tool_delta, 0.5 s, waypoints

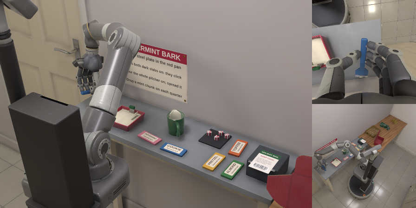R -359 942 1752, -17 98 -13, -68 -2 73, 12, tips 0 -20 175, 30 16 177, 0 15 178, -30 14 178. Camera 1049, -2 51 86, 100 5 0

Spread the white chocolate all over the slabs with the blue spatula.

R508472472489517536488t500525489i500487495m500486495r500486494
